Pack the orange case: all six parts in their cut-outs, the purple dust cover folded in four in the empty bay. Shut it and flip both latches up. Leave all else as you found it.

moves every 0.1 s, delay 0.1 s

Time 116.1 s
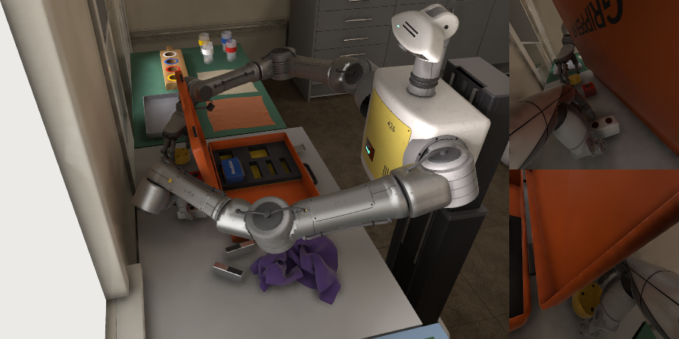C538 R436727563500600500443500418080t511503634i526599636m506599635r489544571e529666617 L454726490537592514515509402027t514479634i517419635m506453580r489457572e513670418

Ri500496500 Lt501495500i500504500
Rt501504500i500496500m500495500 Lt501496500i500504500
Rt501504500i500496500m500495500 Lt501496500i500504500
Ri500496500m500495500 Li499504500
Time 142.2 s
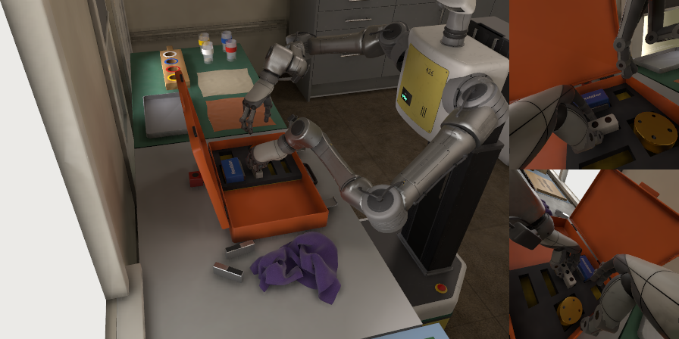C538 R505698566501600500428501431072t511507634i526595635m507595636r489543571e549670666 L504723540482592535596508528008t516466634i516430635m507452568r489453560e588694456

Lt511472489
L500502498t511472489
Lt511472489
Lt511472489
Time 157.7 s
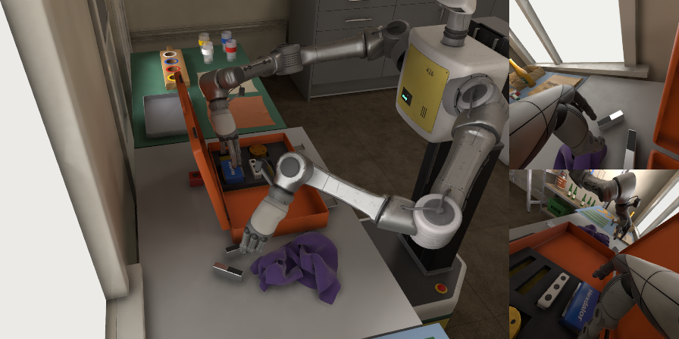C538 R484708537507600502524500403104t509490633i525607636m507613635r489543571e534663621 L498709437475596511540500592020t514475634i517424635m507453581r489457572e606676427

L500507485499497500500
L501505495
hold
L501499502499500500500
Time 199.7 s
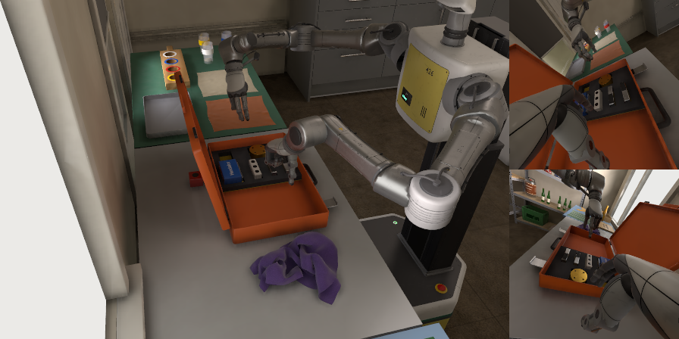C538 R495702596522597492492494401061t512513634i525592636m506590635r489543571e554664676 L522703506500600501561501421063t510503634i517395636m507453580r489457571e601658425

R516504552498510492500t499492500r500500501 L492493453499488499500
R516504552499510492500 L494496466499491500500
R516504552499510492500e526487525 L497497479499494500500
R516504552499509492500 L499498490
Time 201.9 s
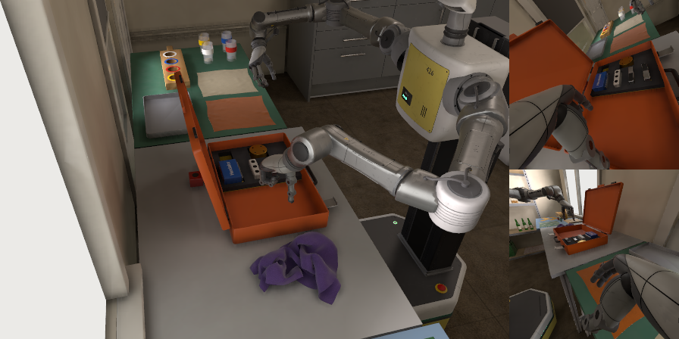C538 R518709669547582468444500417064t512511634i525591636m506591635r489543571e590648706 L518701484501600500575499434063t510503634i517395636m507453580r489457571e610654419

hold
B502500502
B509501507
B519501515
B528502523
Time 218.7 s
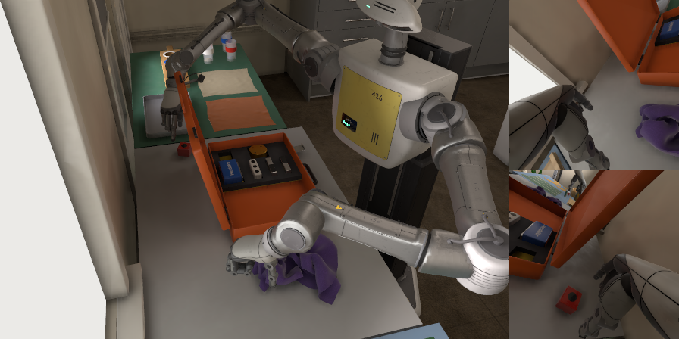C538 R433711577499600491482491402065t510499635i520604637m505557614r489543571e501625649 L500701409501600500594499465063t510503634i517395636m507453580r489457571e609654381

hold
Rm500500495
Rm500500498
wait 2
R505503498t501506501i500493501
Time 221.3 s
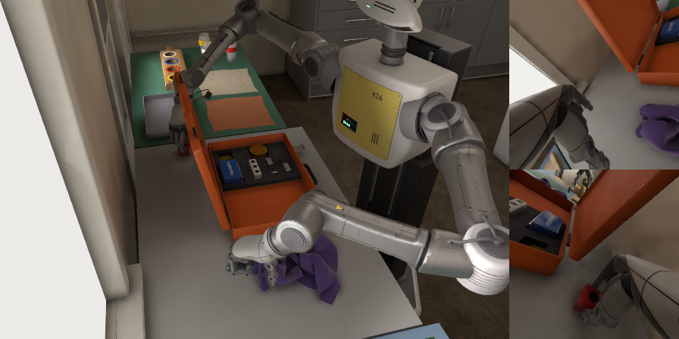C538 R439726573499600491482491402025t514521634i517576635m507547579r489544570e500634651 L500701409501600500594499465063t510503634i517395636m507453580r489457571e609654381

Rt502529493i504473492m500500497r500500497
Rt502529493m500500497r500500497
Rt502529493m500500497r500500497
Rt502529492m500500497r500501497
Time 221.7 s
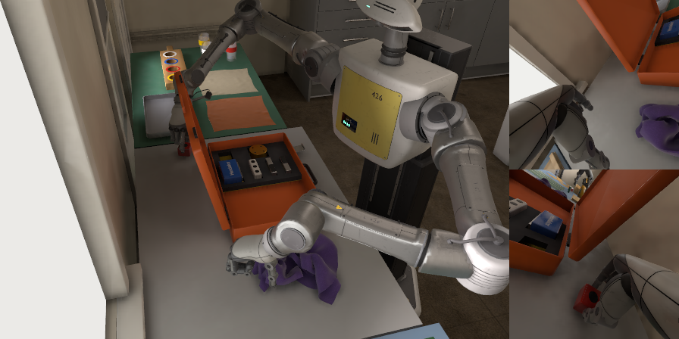C538 R439726573499600491482491402024t514521634i517575635m507547575r489544566e500634651 L500701409501600500594499465063t510503634i517395636m507453580r489457571e609654381

Rt502529492i503473491m500500497r500501497
R501494500t502528492m500500497r500501497
R501487501t502528492m500500497r500501497
R501478502t502528492m500500497
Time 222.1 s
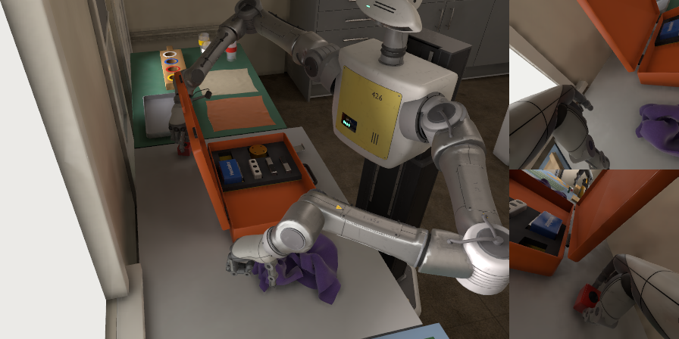C538 R439725573499600491482491402024t514521634i516575635m507547571r489545562e500634651 L500701409501600500594499465063t510503634i517395636m507453580r489457571e609654381

R502471505500501500500t502528492m500501498r500501499
R502468511500505500500t502528492m500501498
R502468516500510500500t502528492
R502468521500513500500t502528492e510444482
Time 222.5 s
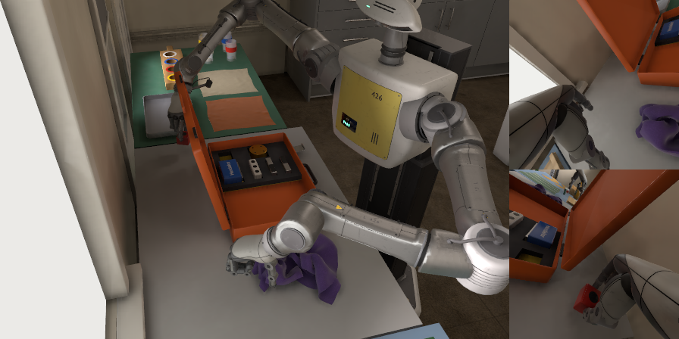C538 R439715575498600491479491403024t514521634i516575635m507548568r489546561e502620649 L500701409501600500594499465063t510503634i517395636m507453580r489457571e609654381

R502470523500514500500t502528492e515456488
R502476519500511500500t502528492e515473495
R503485513500507499500t502528493
R502493507t501528493
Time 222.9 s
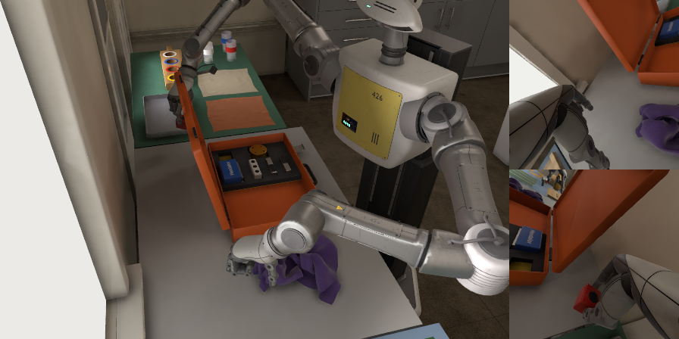C538 R439703583496600491461490408024t514521634i516575635m507548567r489546561e507600643 L500701409501600500594499465063t510503634i517395636m507453580r489457571e609654381

R501497503500501500500t501528492
Rt501528492
Rt501528492
Rt501528492
Rt501528492 B496504496
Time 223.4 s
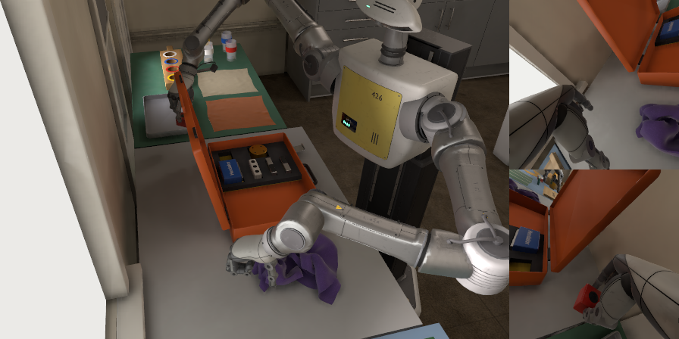C538 R439702585496600491458490410024t514521634i516575635m507548567r489546561e509599643 L500701409501600500594499465063t510503634i517395636m507453580r489457571e609654381

Rt501528493 B489512490
Rt501528493 B481521482
Rt501528493 B473529475
Rt501528492 B467536469
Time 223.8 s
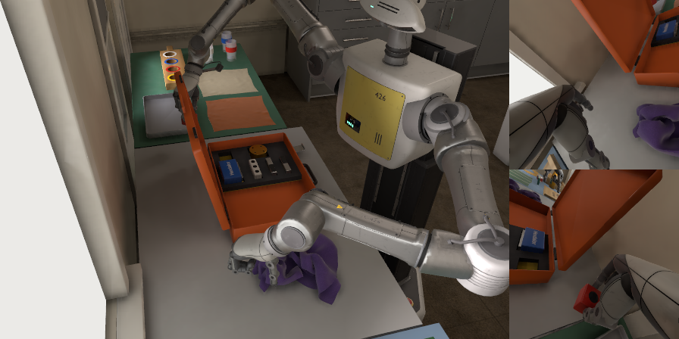C538 R446703589496600491456490411024t514521634i516575635m507548567r489546561e518598644 L502701411501600500593499462063t510503634i517395636m507453580r489457571e611653379

Rt501528492 B462542464
Rt501529492 B458546459
Rt500528492 B456549457
Rt500528493 B455550457
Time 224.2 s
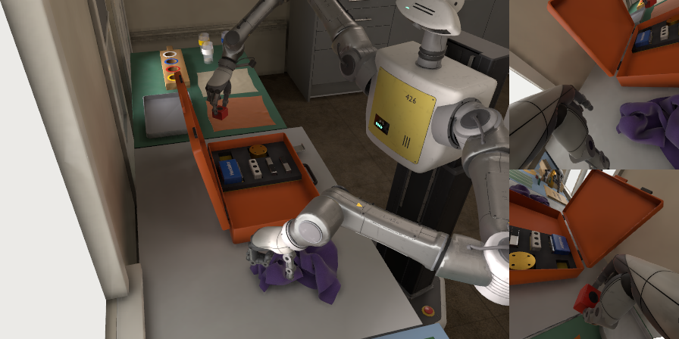C538 R475702599495600492447490416024t514521634i516575635m507548567r489546561e552598647 L512701417501600500588499453063t510503634i517395636m507453580r489457571e617654374

R502498499t500528493 B456549457
Rt500528492 B457547459
Rt500528492 B461543463
Rt500528492 B466538467
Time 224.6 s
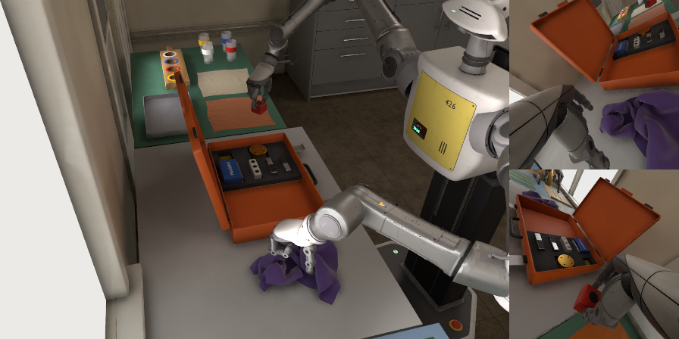C538 R511702608494600492437490423024t514521634i516575635m507548567r489546561e593599646 L525701422501600500582499442063t510503634i517395636m507453580r489457571e623654367

Rt500528493 B472531473
Rt500528493 B479522480
Rt500528493 B487514488
Rt500528492
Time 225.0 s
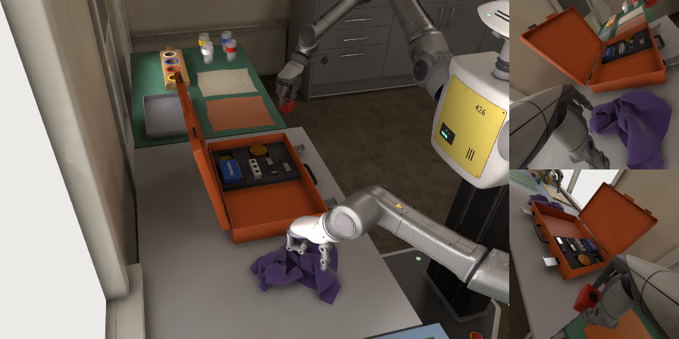C538 R533702610493600493431490428024t514521634i516575635m507548567r489546561e619599642 L533701424500600500577500436063t510503634i517395636m507453580r489457571e627654362

Rt499528492
Rt499528492
Rt499528493
Rt499528493
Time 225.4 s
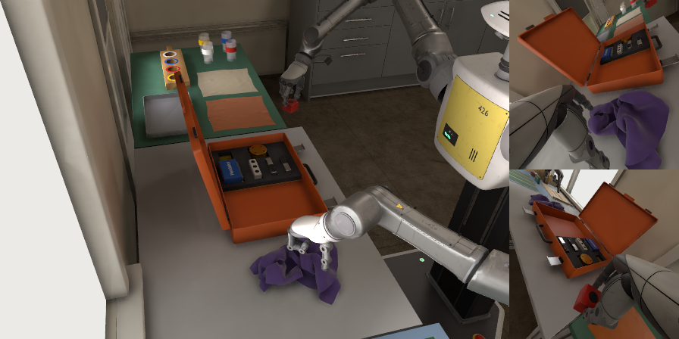C538 R536702611493600493430490429024t514521634i516575635m507548567r489546561e622599642 L534701425501600500576499435063t510503634i517395636m507453580r489457571e627654361

Rt499528493
Rt499528492
Rt499528492
Rt499529492
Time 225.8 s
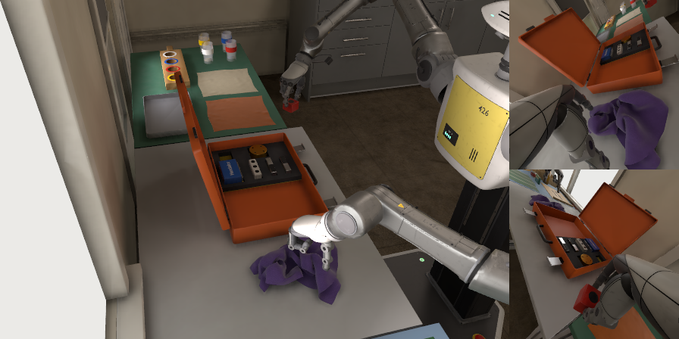C538 R537702611493600493430490429025t514521634i516575635m507548567r489546561e622599641 L535701425501600500576499435063t510503634i517395636m507453580r489457571e627654361

Rt499528493
Rt499528493
Rt498528493i505472491
Rt498528492e504507505
Rt498529492e506511508
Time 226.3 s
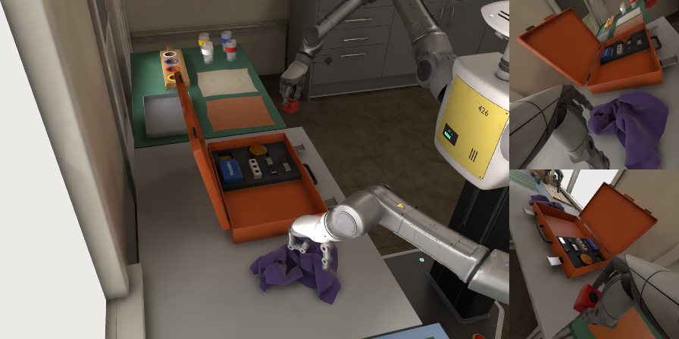C538 R537702611493600493430490429025t514521634i516575635m507548567r489546561e622599641 L534701425501600500576499435063t510503634i517395636m507453580r489457571e627654361

Rt498529492i503473491e506511508
Rt498529492e505509507
Rt498529492e504509506
Rt499529492e504509505
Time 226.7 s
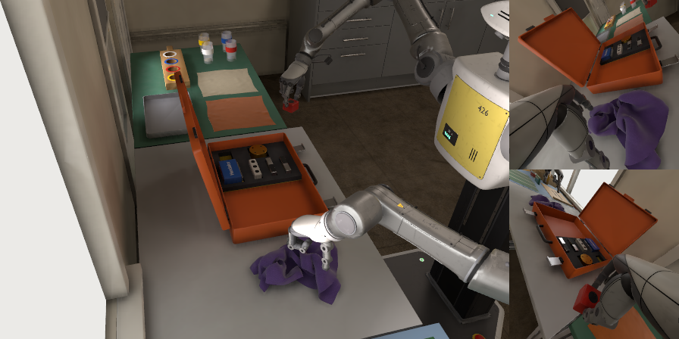C538 R537702611493600493430490429025t514521634i517575635m507548567r489546561e625602645 L534701425501600500576499435063t510503634i517395636m507453580r489457571e627654361

Rt499529492e504509505
Rt498529492
Rt498529492e503508505
Rt498529492
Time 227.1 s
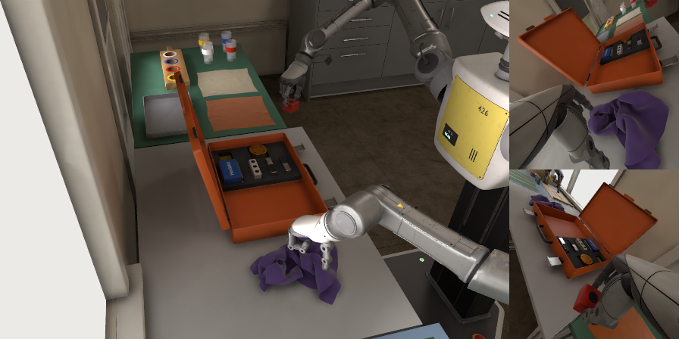C538 R537702611493600493430490429025t514521634i517575635m507548567r489546561e627605646 L534701425501600500576499435063t510503634i517395636m507453580r489457571e627654361

Rt498529492e503510505
Rt498529492
Rt498529492e503510504
Rt498529492
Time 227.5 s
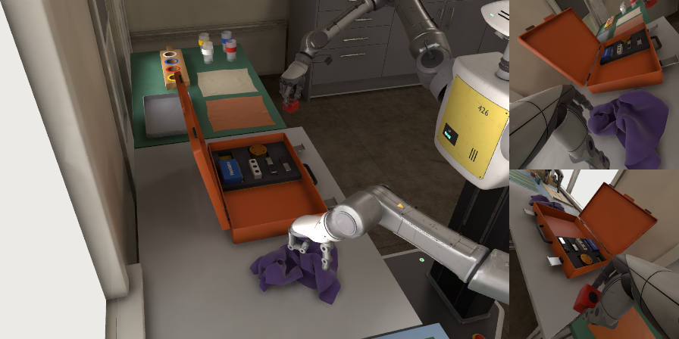C538 R537702611493600493430490429025t514521634i517575635m507548567r489546561e629608648 L534701425501600500576499435063t510503634i517395636m507453580r489457571e627654361

Rt498529492e503510504
Rt498529492e503510504
Rt498529492e503510504
Rt498529492e502510503
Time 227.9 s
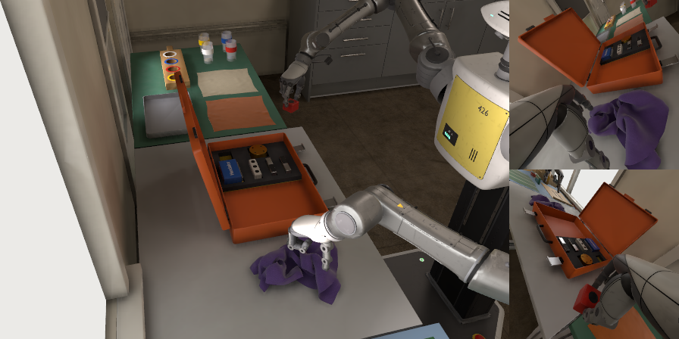C538 R537702611493600493430490429025t514521634i517575635m507548567r489546561e631612650 L534701425501600500576499435063t510503634i517395636m507453580r489457571e627654361

Rt498529492e502510503
Rt498529492
Rt498529492
Rt498529492
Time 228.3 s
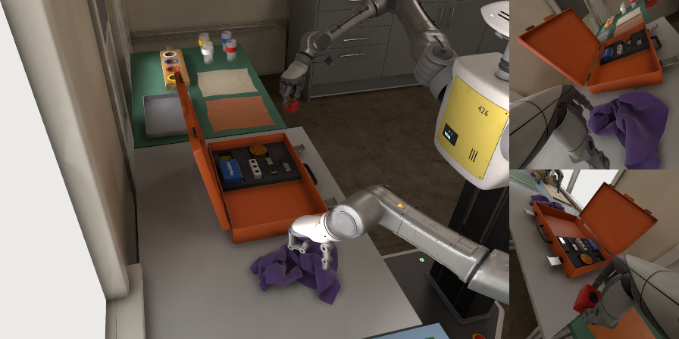C538 R537702611493600493430490429025t514521634i517575635m507548567r489546561e633616651 L534701425501600500576499435063t510503634i517395636m507453580r489457571e627654361

Rt498529492
Rt498529492
R501498499t498529492
R497498496500501500500t498529492
R492499492500503500500t498529492
R483499484500505500500t498529492
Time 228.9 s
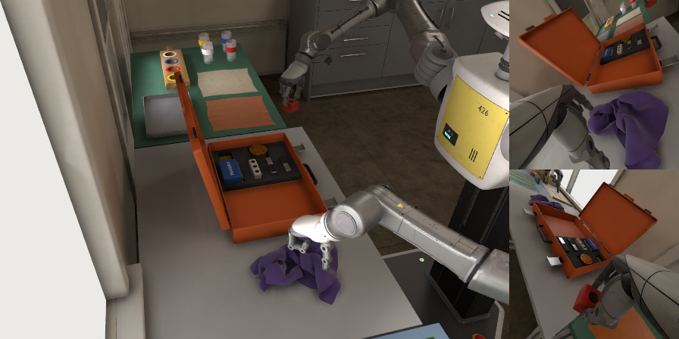C538 R536702611493600493430490430025t514521634i517575635m507548567r489546561e632615651 L535701425501600500576499435063t510503634i517395636m507453580r489457571e627654361

R475499477500507500500t498529492
R468499471501510501500t498529492
R463498467501511501500t498529492
R462498464500511501500t498529492
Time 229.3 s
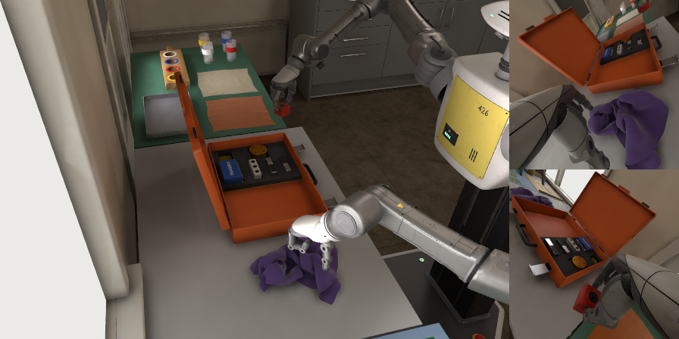C538 R528702604494600494424491436025t514521634i517575635m507548567r489546561e622615649 L534701425501600500576499435063t510503634i517395636m507453580r489457571e627654361

R462498464499512501500t498529492
R461498464499512502500t498529492
R460498465500512502500t498529492e454511482
R461498465500512502500t498529492e455509479
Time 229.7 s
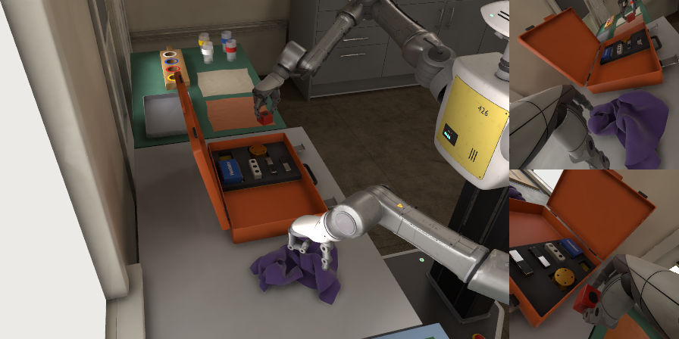C538 R509703587493600495413491451025t514521634i517575635m507548567r489546561e604619645 L534701425501600500576499435063t510503634i517395636m507453580r489457571e627654361

R461497464500512502500t498529492e455511476
R461498465500512501500t498529492e455516474
R461499466501511501500t498529492e456515471
R463504468501512501500t498529492e459515469
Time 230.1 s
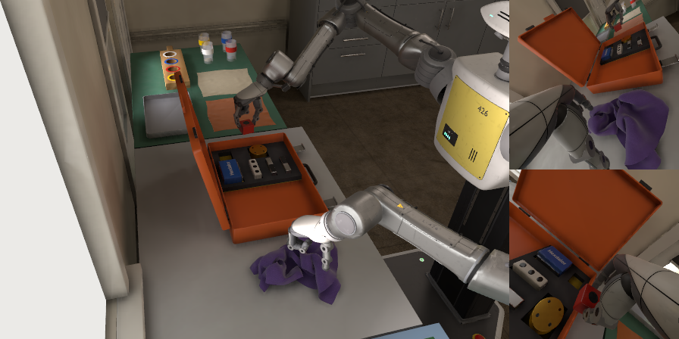C538 R495703574492600496407491464025t514521634i517575635m507548567r489546561e586623635 L534701425501600500576499435063t510503634i517395636m507453580r489457571e627653361

R466510470500512502500t498529492e462517468
R476519478500508501500t498529492e471522475
R487525487t498529492e480521482
R495524496t498529492
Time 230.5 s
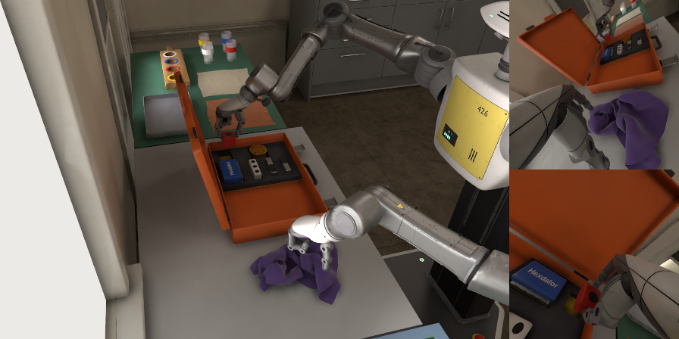C538 R479706562491600497402491480025t514521634i517575635m507548567r489546561e572630623 L534701425501600500576499435063t510503634i517395636m507453580r489457571e627653361

R499516499t498529492
R501507500t498529492
R501502500500500501500t498529492
R501499500t498529492
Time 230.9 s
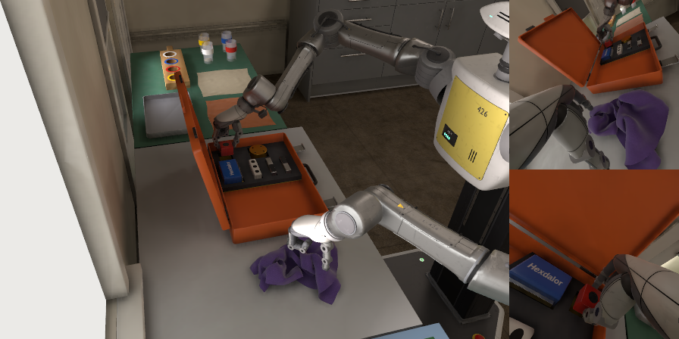C538 R477716559491600498402491481025t514521634i517575635m507548567r489546561e569635621 L534701425501600500576499435063t510503634i517395636m507453580r489457571e627654361

Rt498529492
Rt498529492
R500500500500501500500t498529492
R499502500t498529492
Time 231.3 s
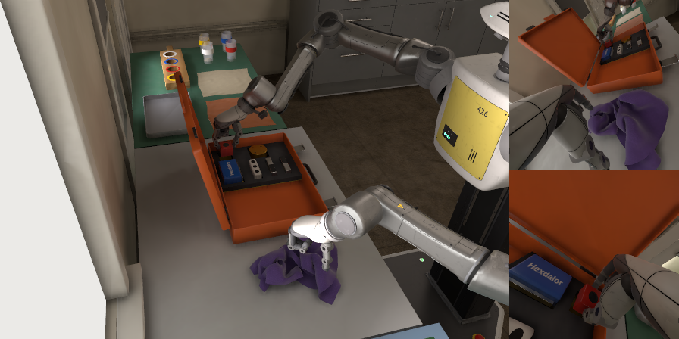C538 R477716560491600498402490481025t514521634i517575635m507548567r489546561e569635621 L534701425501600500576499435063t510503634i517395636m507453580r489457571e627654361

R499503499500501500500t498529492
R500503499t498529492
R501503500500501500500t498529492
R501504500t497529492
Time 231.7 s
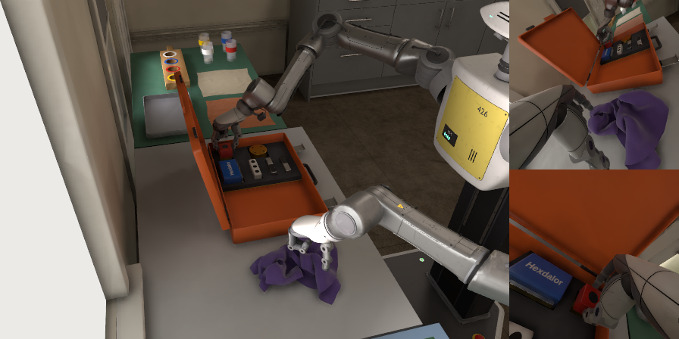C538 R476718559491600498402491482025t514521634i517575635m507548567r489546561e568637621 L534701425501600500576499435063t510503634i517395636m507453580r489457571e627654361

R501504500t497529492
R501504500t497529492
R501504499t497529492
R501504499t497529492
